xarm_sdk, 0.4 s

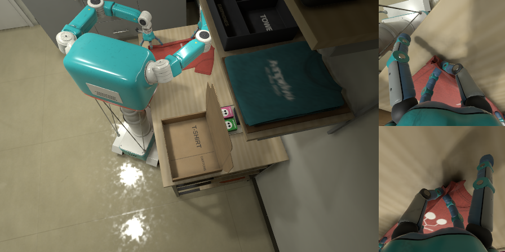R 617 -329 28, -1 -1 -100, -81 -59 1, 2, tips 0 -5 123, 85 0 118, 0 11 123, -85 0 118. L 396 -22 28, -8 -6 -99, 80 59 -11, 1, tips 0 6 124, 75 0 122, 0 -9 124, -76 0 121. Base. Camera -570 -633 1226, 37 13 -92, 33 -95 0
right.set_servo_cartesian([616.8, -329.3, 27.9, 179.5, -0.1, -54.0])
right.set_gripper_position(16)
right.move_thumb(0.0, -5.2, 123.0)
right.move_index(84.5, 0.0, 117.8)
right.move_middle(0.0, 10.6, 123.3)
right.move_ring(-84.7, 0.0, 117.7)
left.set_servo_cartesian([395.8, -21.6, 28.1, -174.0, 0.0, 126.2])
left.set_gripper_position(5)
left.move_thumb(0.0, 5.6, 124.4)
left.move_index(75.3, 0.0, 121.7)
left.move_middle(0.0, -8.6, 123.8)
left.move_ring(-75.9, 0.0, 121.4)
base.move(0.0, 0.0, 0.0)

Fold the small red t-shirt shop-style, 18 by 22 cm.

right.set_servo_cartesian([624.4, -323.9, 21.3, 179.5, -0.3, -54.0])
right.set_gripper_position(0)
right.move_thumb(0.0, 17.1, 106.3)
right.move_index(84.8, 0.0, 118.0)
right.move_middle(0.0, -23.5, 96.9)
right.move_ring(-84.9, 0.0, 118.0)
left.set_servo_cartesian([402.4, -16.2, 21.9, -174.1, -0.1, 126.3])
left.set_gripper_position(0)
left.move_thumb(0.0, -20.6, 105.3)
left.move_index(75.4, 0.0, 121.7)
left.move_middle(0.0, 26.0, 95.4)
left.move_ring(-76.0, 0.0, 121.4)
base.move(0.1, 0.0, 0.0)
